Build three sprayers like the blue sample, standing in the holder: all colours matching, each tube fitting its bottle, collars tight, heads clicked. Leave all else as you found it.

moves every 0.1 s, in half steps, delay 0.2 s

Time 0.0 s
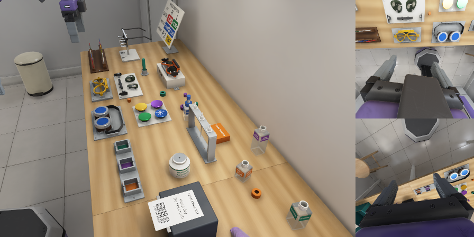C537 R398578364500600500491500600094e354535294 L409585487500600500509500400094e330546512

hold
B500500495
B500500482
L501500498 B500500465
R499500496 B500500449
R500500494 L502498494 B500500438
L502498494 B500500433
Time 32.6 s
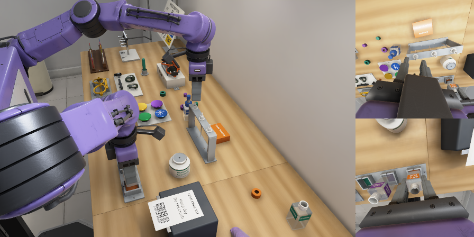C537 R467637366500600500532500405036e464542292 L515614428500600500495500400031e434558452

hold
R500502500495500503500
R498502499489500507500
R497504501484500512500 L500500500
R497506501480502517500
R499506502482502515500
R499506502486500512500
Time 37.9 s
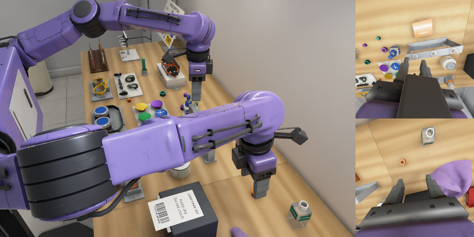C537 R550623346515599503522500402057e473553299 L515614428500600500495500400031e434558452

R616498474502504488500
R590510481
R563520487502502494500
R533526494501502496500
R515522499
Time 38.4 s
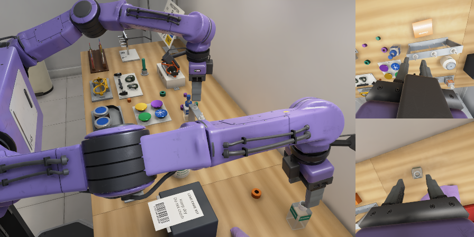C537 R573624340521598504519500402057e481566314 L515614428500600500495500400031e434558452

R504514501
hold
hold
hold
hold
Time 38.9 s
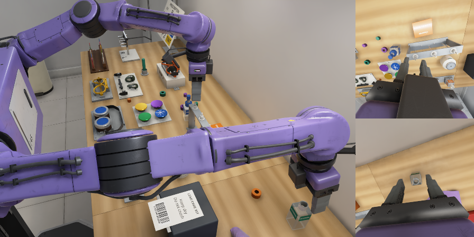C537 R575627340522597504518500402057e482569316 L515614428500600500495500400031e434558452

R498510499499500502500
R496520499
R494538500499500504500
R494550498499500504500
R496554499499500504500
R498548499
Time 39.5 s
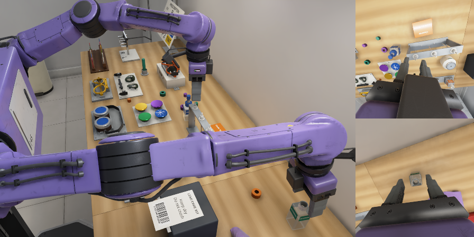C537 R574633340520598504518500402057e483572316 L515614428500600500495500400031e434558452

R499534502
R500520500
R500508500
hold
hold
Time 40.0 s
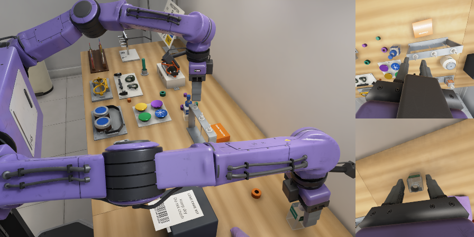C537 R574640340519598503518500402057e483575316 L515614428500600500495500400031e434558452

R500500500500500500475
hold
hold
hold
hold
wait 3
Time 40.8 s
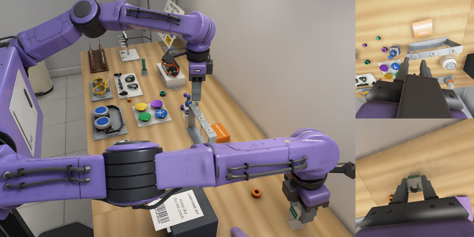C537 R574640340519598503518500402036e483575316 L515614428500600500495500400031e434558452

R500498500
R500492500
R497484501
R490464505
R479446512
R458428524e479424466
R436420534500498500500
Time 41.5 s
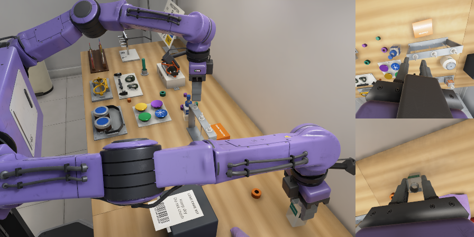C537 R573635341519598503518500402036e483571314 L515614428500600500495500400031e434558452

R419420543
R409426548499496502500
R402444555
R397460559499496502500
R390478561
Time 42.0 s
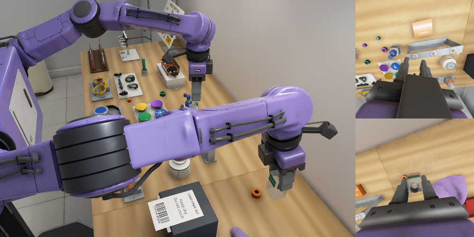C537 R553617352520598503520499402036e474552304 L515614428500600500495500400031e434558452

R387488562501496503500
R385494564501496503500
R384496565
R384496565499496502500
R384496565499496502500e477468512
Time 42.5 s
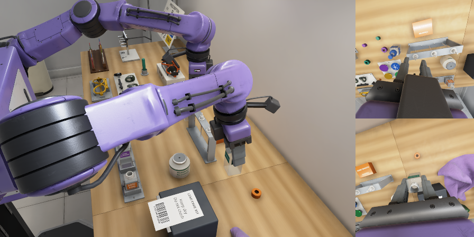C537 R527615366519598504523500403036e467543299 L515614428500600500495500400031e434558452

R384496565499496502500e478468516
R384496565499496502500e481470521
R387496564e483474526
R387496564502496501500e486474531
R386496566502496501500
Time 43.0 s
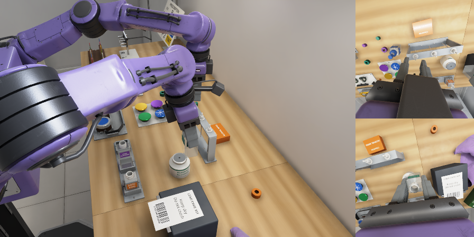C537 R501614381519598504526499403036e462536303 L515614428500600500495500400031e434558452

R384496565
R385496564499496502500
R387498564499496502500
R389508563499496502500
R394524560501496503500
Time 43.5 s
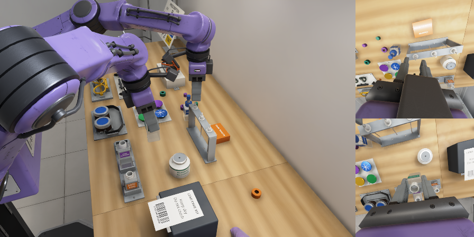C537 R478613394519598505528499404036e459530313 L515614428500600500495500400031e434558452

R404548555501496503500
R419564547502496501500
R438572535
R458566524e501512555
R479550514e503512537
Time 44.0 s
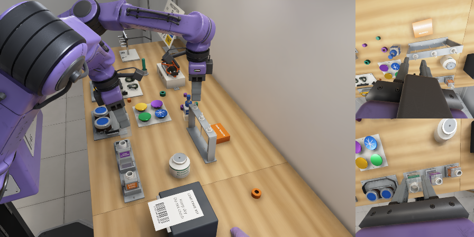C537 R457623405519598505531499405036e458530329 L515614428500600500495500400031e434558452

R492532506e502508520
Re504504508
hold
hold
hold
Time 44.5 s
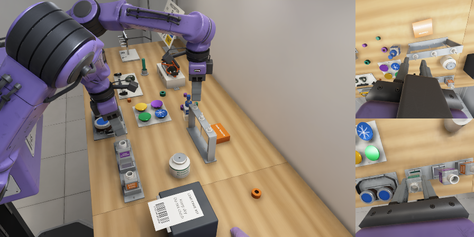C537 R454631407519598506531500405036e459532334 L515614428500600500495500400031e434558452

R500500500
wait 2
R500504500 L499506497
R502508501 L497514497
R502514501499498502500 L497528497
R502516501 L497538497502500501500e503516509
R502518501 L499540497
R500516500 L499536497
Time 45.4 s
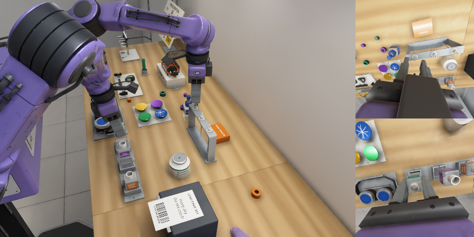C537 R455632407518598506531500405036e459533335 L514618427500600500495500400031e434559453

R500512500 L500524500
R500508500 L499516502
R500504500
hold
hold
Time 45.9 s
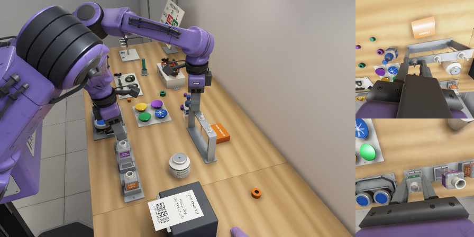C537 R455636407518598506532500405036e460534337 L514624427500600501495501400031e435562454

L498498499500500500477
hold
hold
L500500500
hold
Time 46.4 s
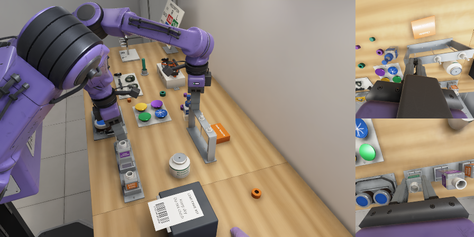C537 R455636407518598506532500405036e460534337 L514624427500600501495501400010e435562454

L500500500500500500497
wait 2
R500508500
R500516500
R500520500
R500516500
hold
R498504499500500500517
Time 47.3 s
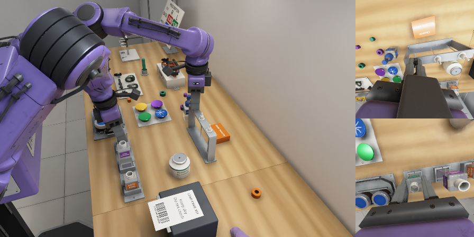C537 R455638407518598505532500405036e461535338 L514624427500600501495500400010e435562454

hold
hold
hold
R500496500
R500486500 L500494500
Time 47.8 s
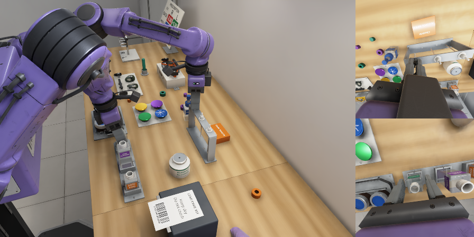C537 R455639407518598505532500405053e461535339 L514624427500600500495500400010e435562454

R500474500 L500486500
R501452496 L500468500
R506434489 L500450500
R516424470499500502500 L498432499
R526426447499500504500e490478413 L497422495
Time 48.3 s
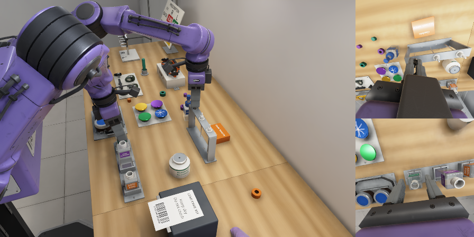C537 R455630406518598506532500405053e460532334 L514618427500600500495500400010e434560453

R537440424498498506500e492486394 L490428484
R546456410498498508500 L480442470
R552470399498498508500 L460468449
R553476395496500507500 L443490429e477462512
R554480393496500507500 L432506413e478466510
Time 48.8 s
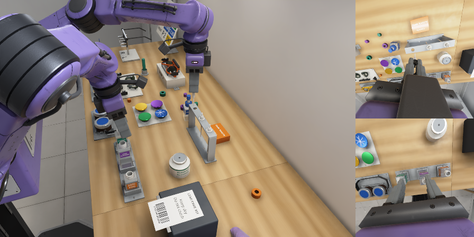C537 R464618390513599505533501406053e459530310 L511605422500600501495501400010e432552451

R554480393495498509500 L426512404
R554480391495498509500 L425514402
R554480391495498509500e483552398 L423516401
R554480391496498507500e488572400 L423516401
R555482394496498507500e495588406 L423516401497500501500
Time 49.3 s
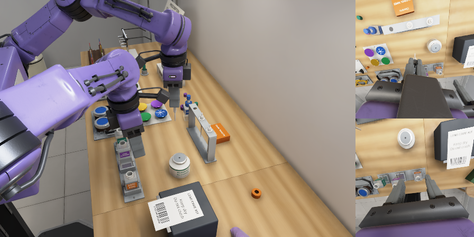C537 R476613365506600503534501406053e454538284 L494607401500600501495501400010e427544451

R555482396494500506500e492588420 L425516402
R550484403494500506500e489578437 L425516402
R540486423494500504500e489558456 L424516404
R528490446497500503500 L427516409
R514496471 L438522425e498494460
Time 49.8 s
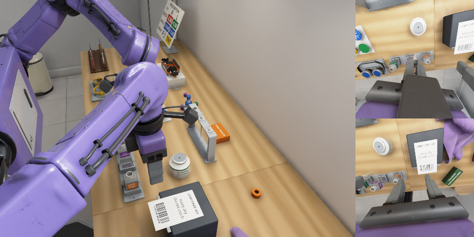C537 R488609342501600501535501406053e452557266 L475611376500600500495500400010e424539442

R506498489497500501500 L455526443e504502470
R503500499 L473526466
L488520486
L497512497
hold
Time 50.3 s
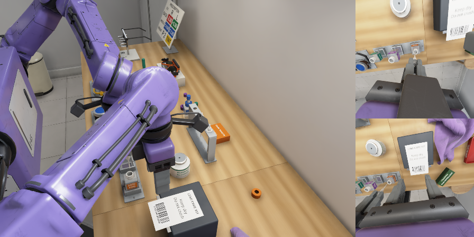C537 R490609339500600500535500406053e452559265 L467617366500600500496500400010e424538435

hold
hold
L500500500
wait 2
L498506499
L498514499
L498530499
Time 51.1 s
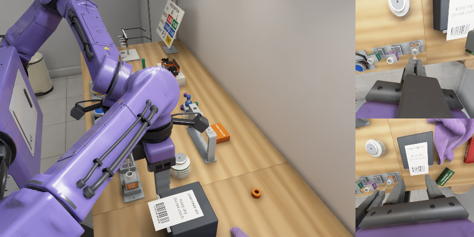C537 R490609339500600500535500406053e452559265 L467617366500600500495500400010e425539435

L498544499
L498558499
R499500502 L500562500e516524495
R503496509 L499556502e516522497
R512494521500500500478 L499542502e513518498
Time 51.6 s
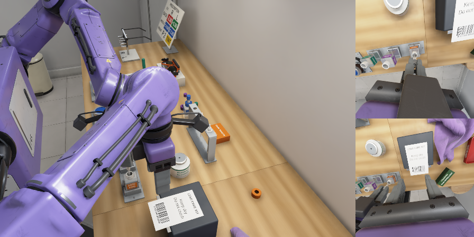C537 R490609339500600500535500406053e452559265 L467628366500600500495500400010e427542434

R527492547 L500528500
R540494570 L500518500
R551498590 L500510500
R558502601 L499504502500500500518
R560504606
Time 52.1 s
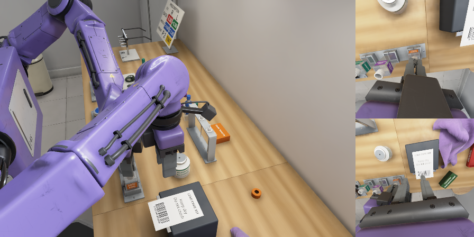C537 R496607351499600500535500406031e459551276 L467634366500600500495500400010e429545433

R560504606501500498500 L500498500
R560502606 L500486500
R560502606 L501472503
R560502606 L501452515
R560504606 L504440533500496500517
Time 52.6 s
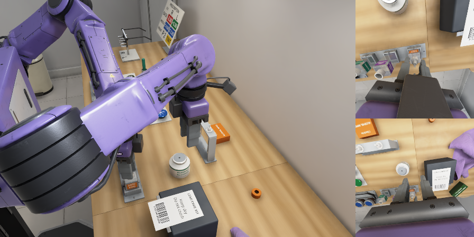C537 R511608377499600499535499406031e470546302 L467631366500600500495500400028e428544433

R558506601 L507444563500492500500e475472557
R552510593 L510458592500490500500e473478575
R540518572 L514478614500488500500e473486588
R528526549 L515494623500486500500e471492589
R515526524 L516504627500484500500e470498587
